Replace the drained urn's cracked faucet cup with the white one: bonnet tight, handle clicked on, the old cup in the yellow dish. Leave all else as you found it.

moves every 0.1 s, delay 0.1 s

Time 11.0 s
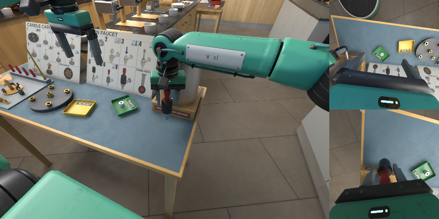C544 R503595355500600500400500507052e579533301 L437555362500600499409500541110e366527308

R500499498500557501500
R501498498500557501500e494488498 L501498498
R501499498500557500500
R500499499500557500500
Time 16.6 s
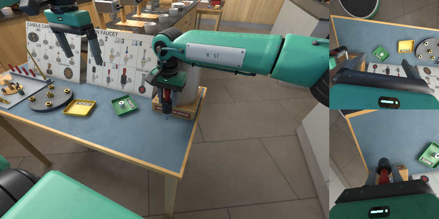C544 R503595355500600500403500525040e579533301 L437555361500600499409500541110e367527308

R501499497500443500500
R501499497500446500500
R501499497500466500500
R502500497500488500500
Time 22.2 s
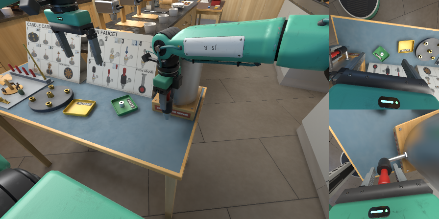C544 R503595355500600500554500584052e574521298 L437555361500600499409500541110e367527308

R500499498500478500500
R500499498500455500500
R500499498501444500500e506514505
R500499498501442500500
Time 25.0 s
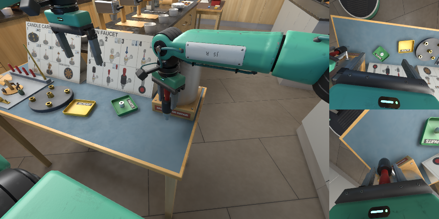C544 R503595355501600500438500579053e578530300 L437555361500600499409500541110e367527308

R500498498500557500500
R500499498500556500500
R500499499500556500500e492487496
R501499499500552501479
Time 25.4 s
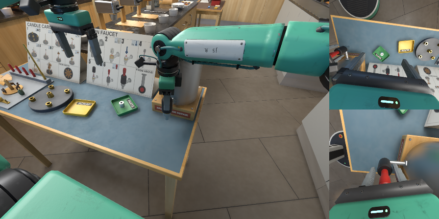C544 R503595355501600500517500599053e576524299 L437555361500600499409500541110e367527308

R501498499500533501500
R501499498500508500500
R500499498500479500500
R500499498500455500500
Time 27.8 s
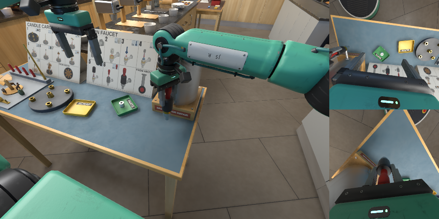C544 R503592355499600500422500438040e581537302 L437555361500600499409500541110e367527308

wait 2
R501488499500502500500
R501475499500505500500 L503499498500500500496
R500464498500508500500e493479496 L512502497500502500500e506498507
R500460496500510500500 L524505496500503500489e511496513
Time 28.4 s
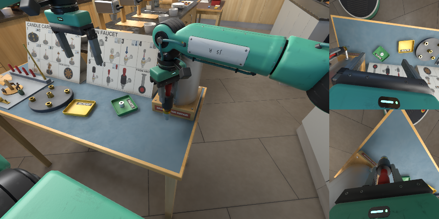C544 R503588355500600500420500441040e580535301 L437555361500600499409500541109e367527308

R503463487500511500500 L538509495500505500500e517494520
R506472475500512500500 L548511494501506500492
R508485461500513500500 L552512493501507500500
R509497451499513500500 L553512492500508500492
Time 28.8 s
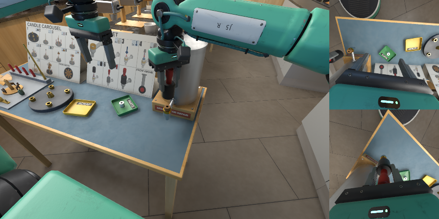C544 R504573350500600501411500454040e582525298 L451559360500600500411500546090e374523315

R509503447499512500500 L553512492500507499500e535478521
R508504449499512500500 L553513493500507499492e538479520
R507503454499510500500 L553513493500507499500e541482521
R506503461499509500500 L553513493500507499492e543485521
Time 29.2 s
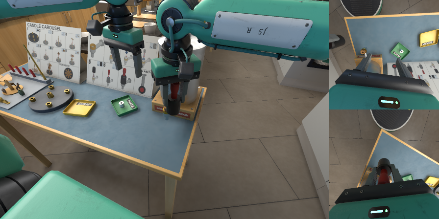C544 R508574330500600501404500472040e593521293 L473565358499600500417500556074e388514324

R505502470499507501500 L552513493501507499500e545487520
R504502478499505501500 L549516493501507499500e544492519
R502500487 L539526495500508499500e535500518
L524535497500507499500e524509517
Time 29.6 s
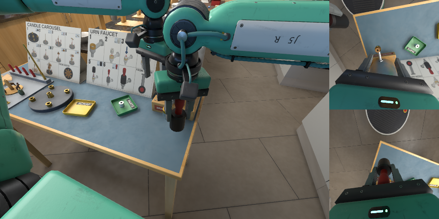C544 R510575317500600500402500482040e598519289 L495571356500600500423500564066e406508333

L513539498500506500500e515512515
L507537498500505500497e511512512
L504529498501504499500
L503520498501503499500
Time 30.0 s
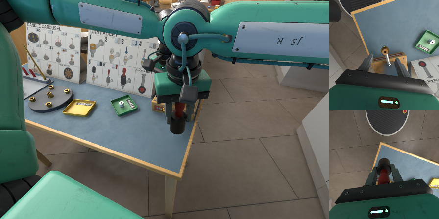C544 R510575316500600500402500482040e599518289 L502587355499600499430500571063e414512338

L502510498
hold
hold
hold
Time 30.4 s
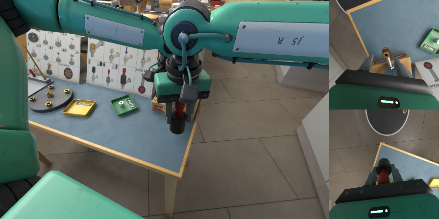C544 R510575316500600500402500482040e599518289 L503592355500600500432500573063e415514340

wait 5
L501498498
hold
L501498498
hold
hold
L498508500500500501483
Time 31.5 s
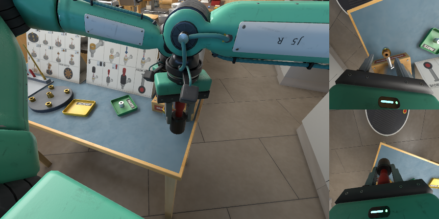C544 R510575316500600500402500482040e599518289 L503592355500600500431500573063e415514340

L496517502500500500480
L496521502500500500500
L498517501
L500509499e504502503
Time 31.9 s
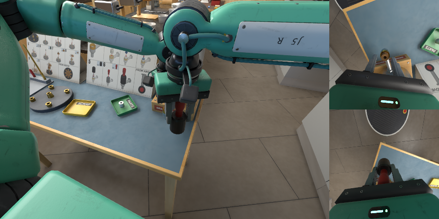C544 R510575316500600500402500482040e599518289 L502598356500600500431500573043e414517341

hold
L501499498
L500499499500500500460
L500499499500500500460
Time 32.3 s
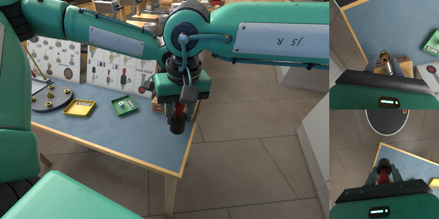C544 R510575316500600500402500482040e599519289 L502601356500600500431500573043e415517342

L500499499500500500460
L501499498500500500478
hold
hold
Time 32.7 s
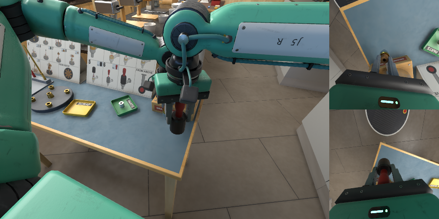C544 R510575316500600500402500482040e599519289 L502601356500600500431500573021e415517342

hold
L500489499
L498479499
L486478502500499500500
L472484505500498500500e474501489
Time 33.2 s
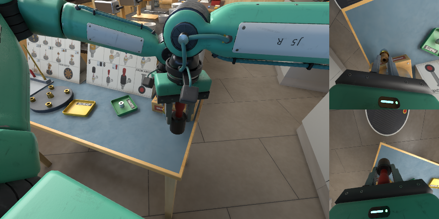C544 R510575316500600500402500482040e599519289 L501597356500600500432500573021e413516341

L458493509500497500500e461514488
L451501511500497500500e454528489
L447505512500496501500e454528486
L448505512500496501500e457525482
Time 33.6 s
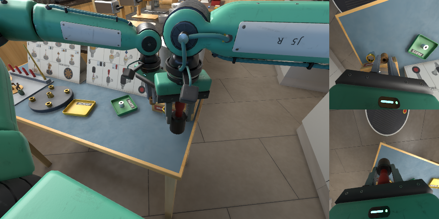C544 R510575316500600500402500482040e599518289 L485593360501600500429501570021e397522336

L449505511501497501500e459531481
L448505511501497501500
L447505511500496501500
L447504512500496501500
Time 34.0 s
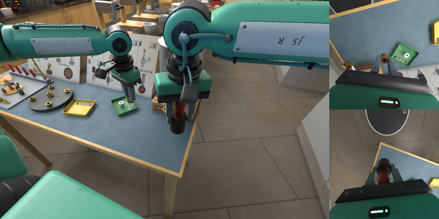C544 R510575316500600500402500482040e599518289 L463596365500600500425500567021e379535327

L448505512500496501500
L447505512500496500500
L447505512500496500500
L448505511501496501500
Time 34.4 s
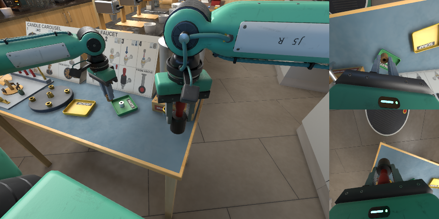C544 R510575316500600500402500482040e599519289 L440599370501600500421501562021e366546315

L449506511501496501500
L452509511501497501500
L456514510500497501500
L461517509500497501500
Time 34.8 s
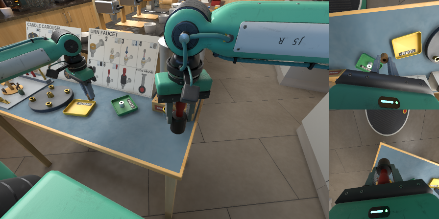C544 R510575316500600500402500482040e599519289 L418602375501600500418500558021e358556305

L466520508500497500500
L472521506501497500500
L479518504
L486513503501499501500
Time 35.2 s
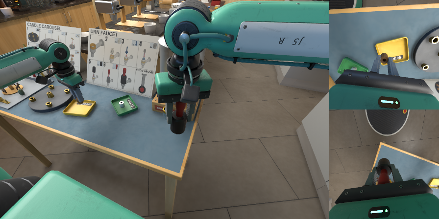C544 R510575316500600500402500482040e599519289 L403611378501600500416501554021e355561300

L493507501
L498502499500499500500
hold
L501498499500500500500
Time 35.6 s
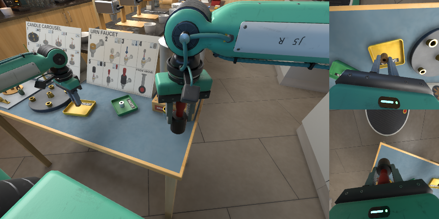C544 R510575316500600500402500482040e599519289 L399615379500600500415500553021e355562298

L501498499
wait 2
L499504501
L497511503
L497515503
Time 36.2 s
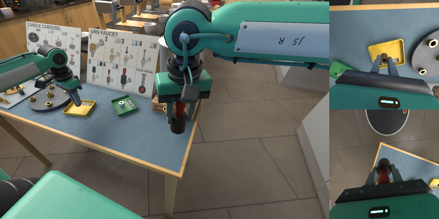C544 R510575316500600500402500482040e599519289 L399616380500600500415500553021e355562299

L499514502
L500510500
L500507499500500500522
L500504498
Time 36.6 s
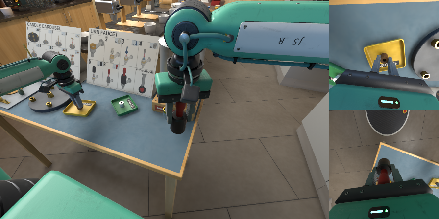C544 R510575316500600500402500482040e599519289 L398622381500600500415500553021e355561300

hold
hold
L501498499
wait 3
L500486499
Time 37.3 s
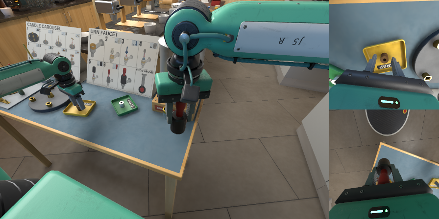C544 R510575316500600500402500482040e599519289 L398623381500600500415500553043e355561300

L502473499
L509464499501501500500
L519464499500503500500
L535474500500505500500
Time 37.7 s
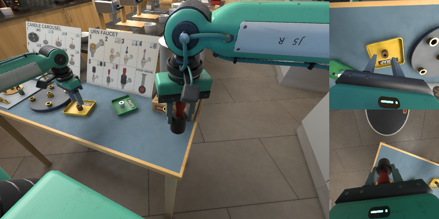C544 R510575316500600500402500482040e600519289 L400615381500600500415500553043e355561300

L549489501500507500500
L555498501500508500500
L557500500500508500500e522480532
L555502500500508500500e524480532
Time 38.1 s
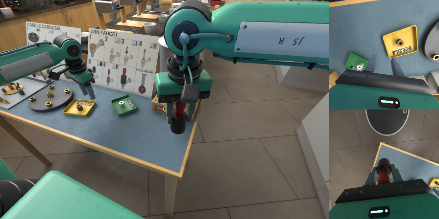C544 R510575316500600500402500482040e599519289 L418608382500600500421500561043e361555309

L553504501500508500500e526480531
R501499498501500500500 L547509501500507500500
L540512500500506499500
L530512499500504499500
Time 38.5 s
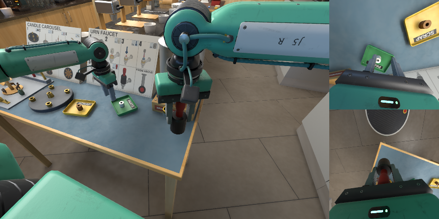C544 R510575316500600500402500482040e599518289 L440611383499600500428500569043e371547322

L520509499501503499500
L510504500
R500499499 L503500499500501500500
L501499499
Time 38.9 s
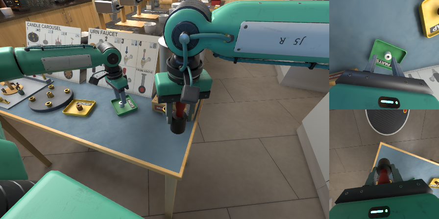C544 R510575316500600500402500482040e599518289 L449615384500600500431500573043e376546328

hold
hold
hold
hold
L498504503
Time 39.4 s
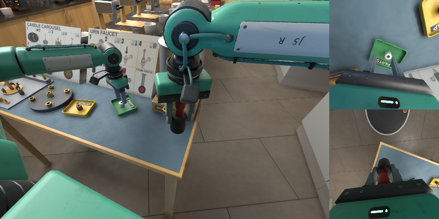C544 R510575316500600500402500482040e599518289 L449615384500600500432500573043e377546328

L496509506
L496513507
L498513505
L499512503
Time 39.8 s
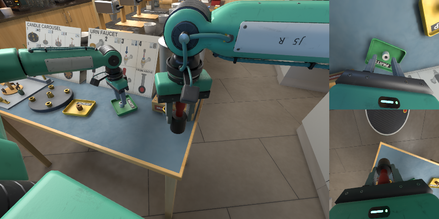C544 R510575316500600500402500482040e599518289 L448619386500600500432500573043e377547329

L500510500
L500505499
hold
hold
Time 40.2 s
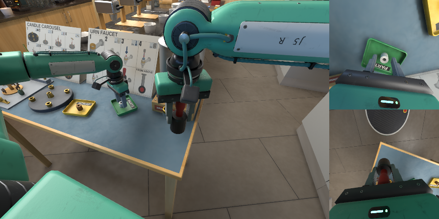C544 R510575316500600500402500482040e599518289 L447624387500600500432500573043e378548330

L500499498501500500460
L500499498501500500460
L501499499500500500465
L501498499
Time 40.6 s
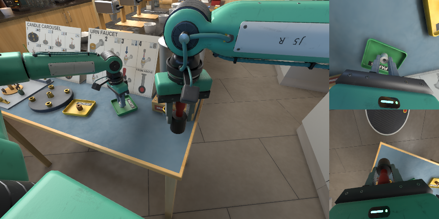C544 R510575316500600500402500482040e599518289 L447624387500600500432500573022e378548329

hold
hold
hold
L500487499
L501474499e501490499
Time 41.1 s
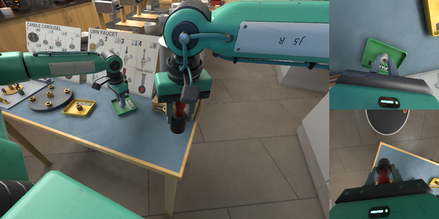C544 R510575316500600500402500482040e599518289 L447624387500600500432500573022e378548329

L503461497
L508454494
L518456488
L529462482
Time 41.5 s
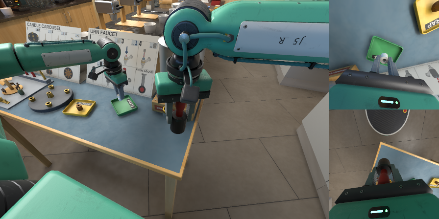C544 R510575316500600500402500482040e599518289 L449609386500600500432500573022e377544328

L538472477e517483511
L543479473e521482513
L546483471e525483515
L545485472e526485515
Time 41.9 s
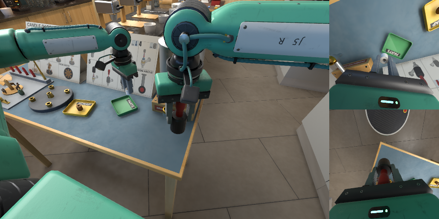C544 R510575316500600500402500482040e599518289 L463597378500600500432499573022e383537332

L544487473e528485515
L544489473e529485514
L542492474e531487514
L539496476e530489513
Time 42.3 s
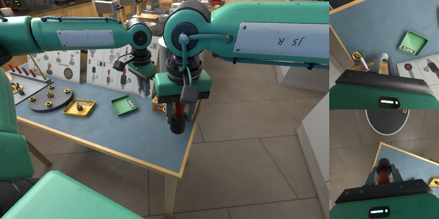C544 R510575316500600500402500482040e599518289 L482592367500600500432499573022e395531338

L535501478e529492512
L532503480e527495511
L525504484e522498509
L518504488e517498506
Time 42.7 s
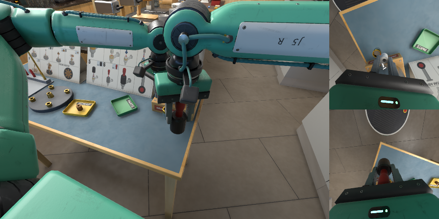C544 R510575316500600500402500482040e599518289 L497592358500600500432499573022e407526343

L509502493
hold
hold
hold
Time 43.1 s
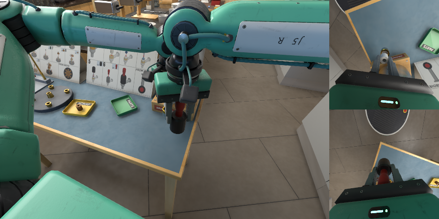C544 R510575316500600500402500482040e598518289 L502593355500600500432500573022e411525344

L501499499
hold
hold
hold
L500504499
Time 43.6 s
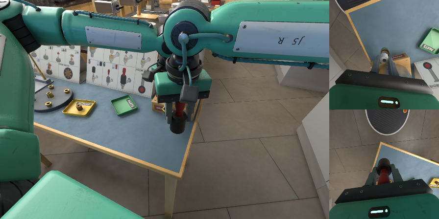C544 R510575316500600500402500482040e599518289 L502593356500600500432500573022e411525344

L500509500
L500511500
L500509500
L500508499
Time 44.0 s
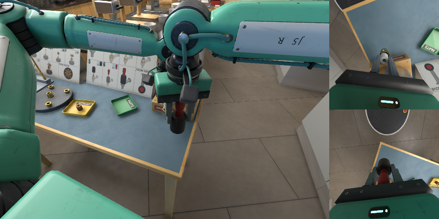C544 R510575316500600500402500482040e599518289 L502597356500600500432500573022e411527345

L500508499
L501508499
L501507499
hold
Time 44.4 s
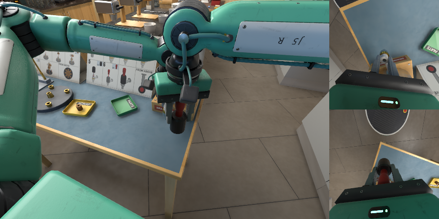C544 R510575316500600500402500482040e599518289 L502600356500600500432500573022e412529346

hold
hold
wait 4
L500500498500500500521
hold
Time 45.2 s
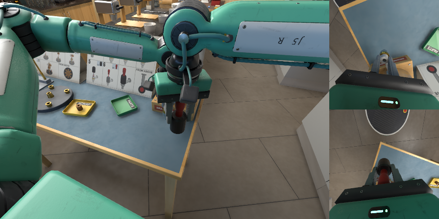C544 R510575316500600500402500482040e599518289 L502601356500600500432500573022e412529346

hold
L501499499
L501493499
L500482498e500491497
